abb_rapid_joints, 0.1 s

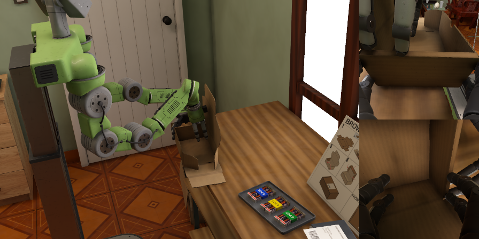R joints -27 1 57 56 48 -119 -11, 542 77 856, 21 27 -94, 14 94 30, 88, tips 19 -53 147, 18 52 148, -18 53 147, -18 -52 147. L joints 20 13 55 4 113 -137 25, 512 131 818, -10 -93 -34, -99 11 0, 126, tips 19 81 141, 18 -83 140, -18 -81 142, -18 80 142. Torso joints 639. Base. Camera 39 -1624 1842, 21 86 -46, 96 -28 -8
T_ROB_R: MoveAbsJ [-26.8,1.2,57.2,56.1,48.4,-118.6,-11.0], vmax, fine, tool0;
T_ROB_R: g_MoveTo 88.4;
T_ROB_R: Set_thumb [18.7,-52.8,146.8];
T_ROB_R: Set_index [18.4,51.6,147.7];
T_ROB_R: Set_middle [-18.4,53.3,146.8];
T_ROB_R: Set_ring [-18.4,-52.2,147.0];
T_ROB_L: MoveAbsJ [20.1,13.2,54.8,4.3,113.0,-136.5,24.5], vmax, fine, tool0;
T_ROB_L: g_MoveTo 126.1;
T_ROB_L: Set_thumb [18.8,80.9,141.2];
T_ROB_L: Set_index [18.4,-83.3,139.6];
T_ROB_L: Set_middle [-18.4,-81.1,141.7];
T_ROB_L: Set_ring [-18.4,80.5,141.8];
Set_torso [638.8];
Set_base [0.0,0.0,0.0];

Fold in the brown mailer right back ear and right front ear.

T_ROB_R: MoveAbsJ [-25.1,-2.5,64.3,55.3,54.2,-126.6,-3.9], vmax, fine, tool0;
T_ROB_R: g_MoveTo 76.4;
T_ROB_R: Set_thumb [18.7,-57.8,146.8];
T_ROB_R: Set_index [18.4,35.5,149.8];
T_ROB_R: Set_middle [-18.4,58.2,146.8];
T_ROB_R: Set_ring [-18.4,-58.2,147.0];
T_ROB_L: MoveAbsJ [20.2,13.1,55.2,4.1,113.1,-136.7,24.7], vmax, fine, tool0;
T_ROB_L: Set_thumb [18.5,69.7,145.5];
T_ROB_L: Set_index [18.4,-71.6,144.5];
T_ROB_L: Set_middle [-18.4,-51.4,149.6];
T_ROB_L: Set_ring [-18.4,51.3,149.9];
Set_base [0.1,0.0,0.0];
